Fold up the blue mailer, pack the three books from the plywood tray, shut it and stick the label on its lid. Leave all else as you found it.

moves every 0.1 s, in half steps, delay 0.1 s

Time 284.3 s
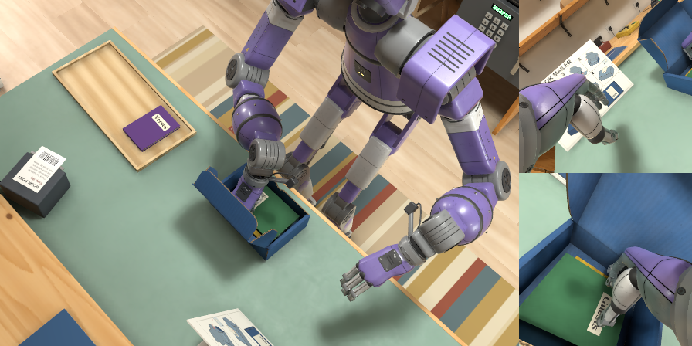C560 R518854421518597519431526433021t502500624i519535572m506536572r490533567e513815502 L576817363481598491589521541052t515487624i521420625m504420625r487419621e655806422

R496486504498500504500
R488478530502498510500
R482472552508496512500
R482482548508496508500
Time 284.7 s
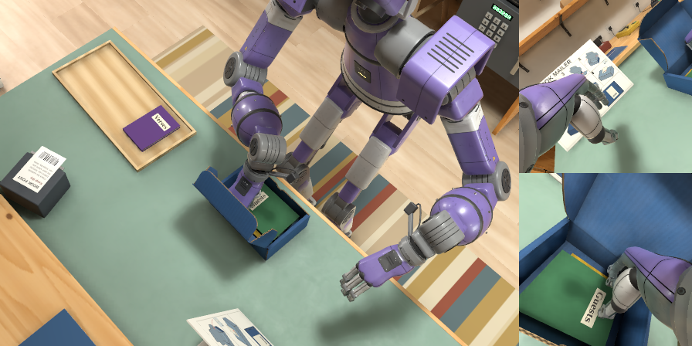C560 R517850425514597521430525432009t504512625i519535572m506536572r490533567e512815503 L576817363481598491589521541052t515487624i521420625m504420625r487419621e655806422

R486496528
R492502512
hold
hold
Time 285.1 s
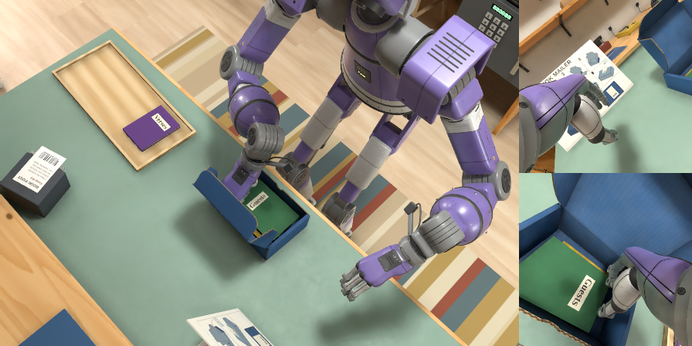C560 R514849431512597523431525432008t504512625i519535572m506536572r490533567e510814508 L576817363481598491589521541052t515487624i521420625m504420625r487419621e655806422

hold
Rr500502511
hold
Rr499503511
Rr499505511
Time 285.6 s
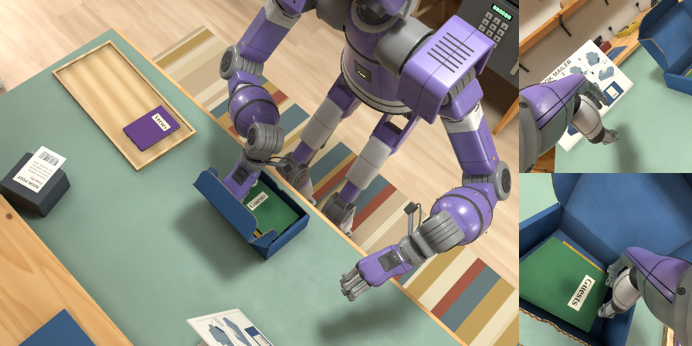C560 R514849431512596523431525432008t504512625i519535572m506536572r490535577e510814508 L576817363481598491589521541052t515487624i521420625m504420625r487419621e655806422

Rr499505511
Rr499506511
Rr499508510
Rr500509510
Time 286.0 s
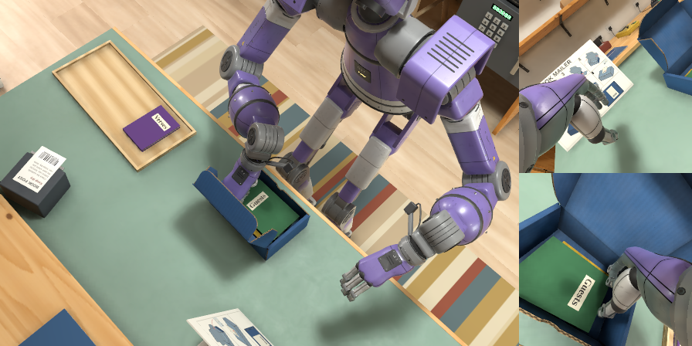C560 R514849431512596523431525432008t504512625i519535572m506536572r489541590e510814508 L576817363481598491589521541052t515487624i521420625m504420625r487419621e655806422

Rr500509509
Rr500508508
Rr499506507
Rr500504506
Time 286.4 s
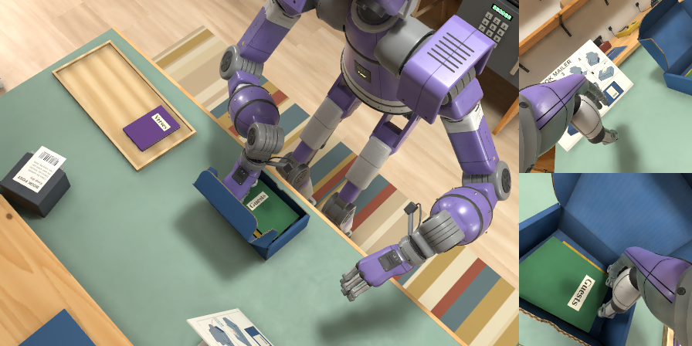C560 R514849431512596523431525432008t504512625i519535572m506536572r489552602e510814508 L576817363481598491589521541052t515487624i521420625m504420625r487419621e655806422

Rr500503505
R500504500r500503505
R498508502r500503505
R498508502r500503504
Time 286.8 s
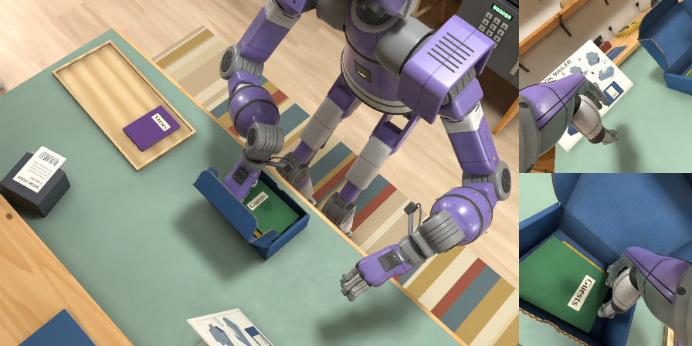C560 R514849431512596523431525432008t504512625i519535572m506536572r488556609e510814508 L576817363481598491589521541052t515487624i521420625m504420625r487419621e655806422

Rr500503504
Rr500503504
Rr499503504
R500500500500498498500r499504504
R500498502502492486500r500504504
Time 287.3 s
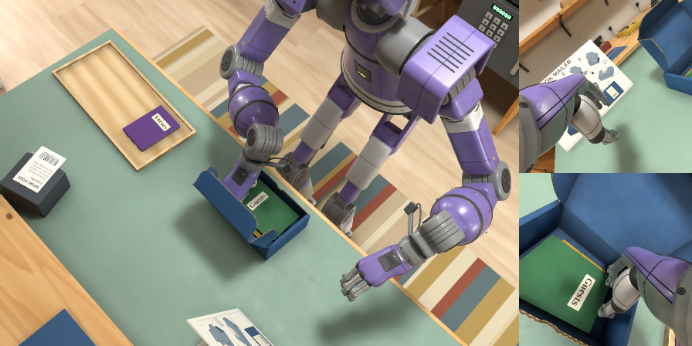C560 R514850431512596523431525432008t504512625i519535572m506536572r488560615e510815509 L576817363481598491589521541052t515487624i521420625m504420625r487419621e655806422

R498498504502488478500r500504504
R498502504500490482500r500504503
R498506502r500503502
hold
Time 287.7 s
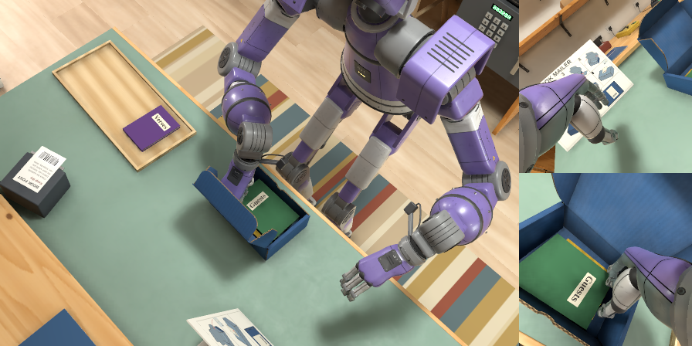C560 R514850432521594525439533428008t504512625i519535572m506536572r488566620e508814510 L576817363481598491589521541052t515487624i521420625m504420625r487419621e655806422

R500502500r500501501
hold
hold
R500508500
R500514500
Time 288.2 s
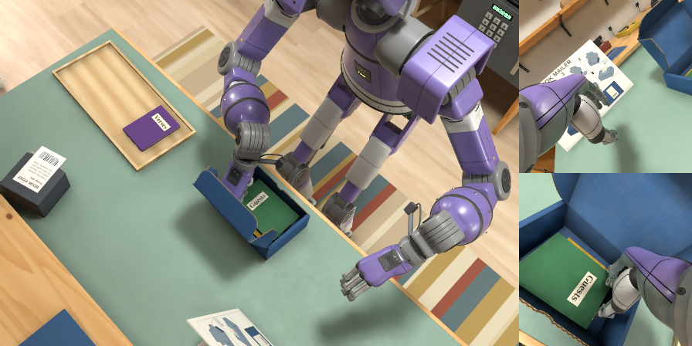C560 R514850432522594525439533428008t504512625i519535572m506536572r488568622e508814510 L576817363481598491589521541052t515487624i521420625m504420625r487419621e655806422

R502512496
R504504490
R506500486
R506500486
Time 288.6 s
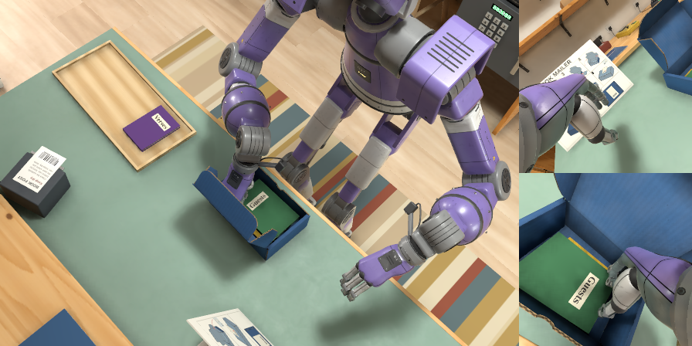C560 R514852431522594525439533428008t504512625i519535572m506536572r488568622e509814510 L576817363481598491589521541052t515487624i521420625m504420625r487419621e655806422

R504500484r500501500
R502500486
R502500492
Rr500501500
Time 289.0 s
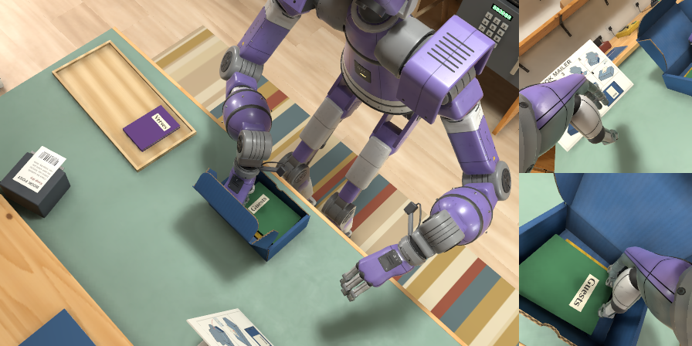C560 R515852428522594525439533428008t504512625i519535572m506536572r488568622e510814507 L576817363481598491589521541052t515487624i521420625m504420625r487419621e655806422

hold
hold
R506496506498496502500
R512492512494494506500
R514494508r500499500
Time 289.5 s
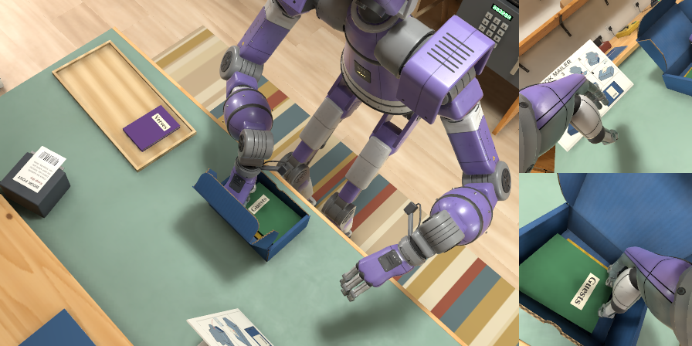C560 R516852428520595524440532427008t504512625i519535572m506536572r487569622e510814507 L576817363481598491589521541052t515487624i521420625m504420625r487419621e655806422

R510496502
R504498494
R498500490
R494500488r500499500
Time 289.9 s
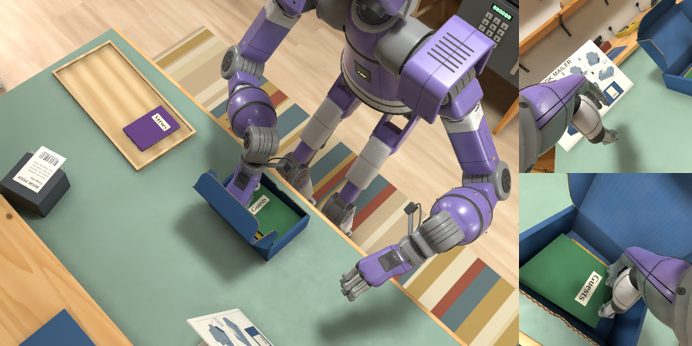C560 R517851428518596523440530426008t504512625i519535572m506536572r487568622e511815508 L576817363481598491589521541052t515487624i521420625m504420625r487419621e655806422

R494500488r501499500e492494490
R494500488
R494500488
Rr500501500
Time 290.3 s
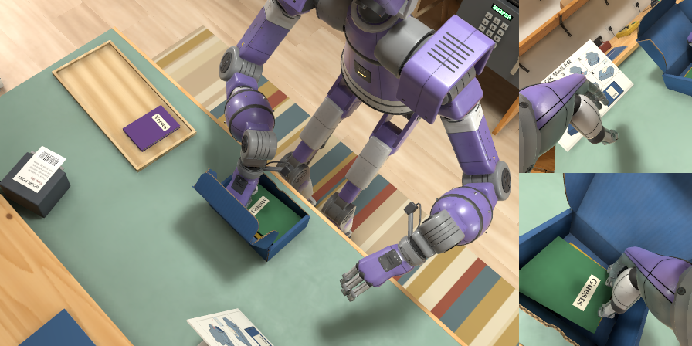C560 R516851426518596523440530426008t504512625i519535572m506536572r488567622e509814506 L576817363481598491589521541052t515487624i521420625m504420625r487419621e655806422

Rr499502500
Rr499503500
Rr499503500
R500498500498500502500t507497500i501501516m500504520r500517500
R502488506490500508500t509490499i502525546m499541551r500527499
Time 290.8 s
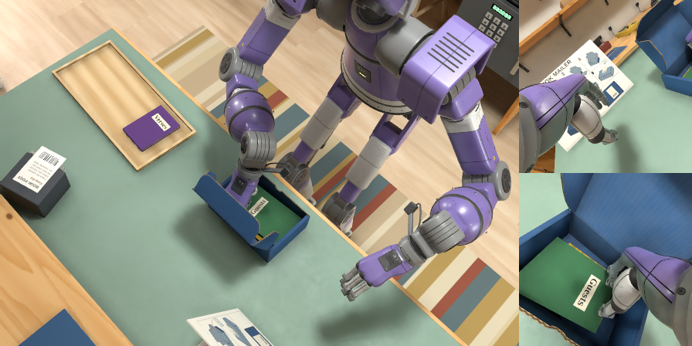C560 R516851425518596523440530426008t504512625i519535572m506536572r487569622e509814505 L576817363481598491589521541052t515487624i521420625m504420625r487419621e655806422

R506480512480502516500t508485499i502554551m498561549r501529499
R508480516476502518500t505482498i501565533m499560529r501526497
R506484514478502518500t503485498i500549507m500531505r501516499
R506492512482502516500m500518500r500506500
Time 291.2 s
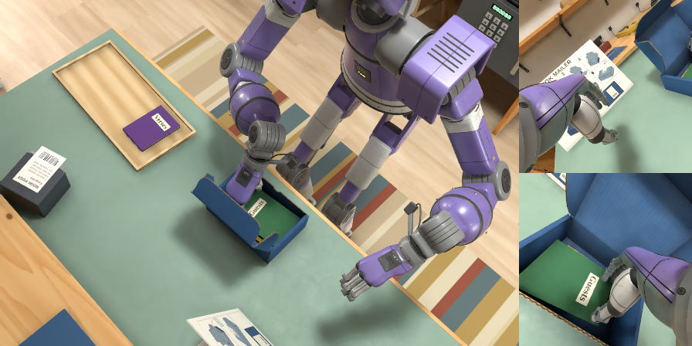C560 R516848427509599511437514424073t513498625i522583627m504589625r488600621e510815512 L576817363481598491589521541052t515487624i521420625m504420625r487419621e655806422

R506496510484502512500m500509500r499500502
R504498508490500508500t500497500m500506500
Ri500501500
Rt500497499
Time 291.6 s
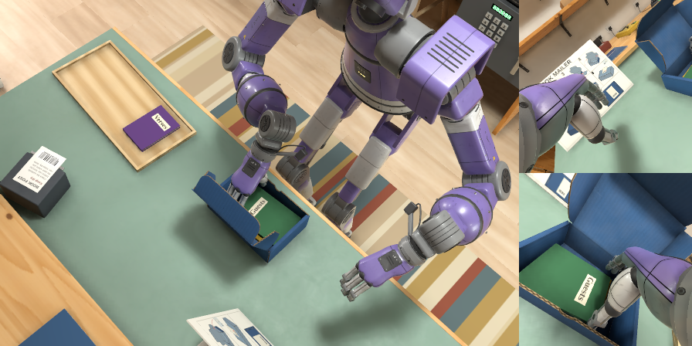C560 R517846428500600500436500423096t515490623i521605624m504606625r487607622e511816518 L576817363481598491589521541052t515487624i521420625m504420625r487419621e655806422

hold
hold
Rt500497499
hold
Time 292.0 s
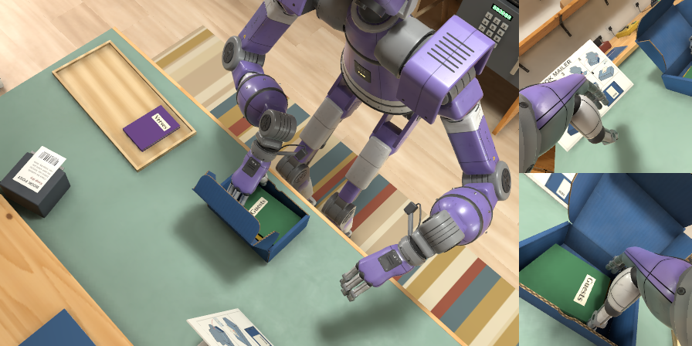C560 R517846428500600500436500423096t515489623i521606624m504606625r487607622e511816518 L576817363481598491589521541052t515487624i521420625m504420625r487419621e655806422

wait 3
Rt500498499
hold
hold
R500512500
R500522500t500499499
R500524502t500501500
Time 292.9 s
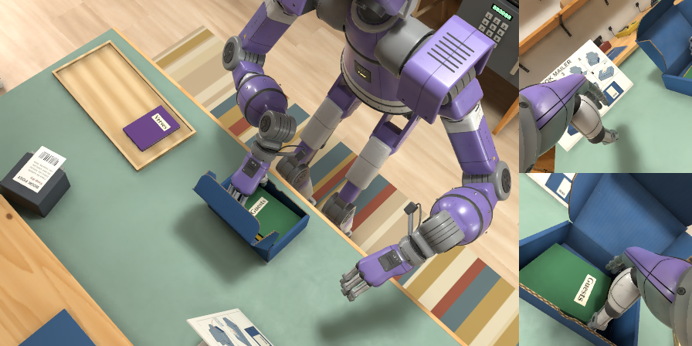C560 R517848428500600500436500423096t515488623i521606624m504606625r487606622e511816518 L576817363481598491589521541052t515487624i521420625m504420625r487419621e655806422

R500520500t500503500
R498518500t501505501
R498514500t501502501
R498510500t501504501
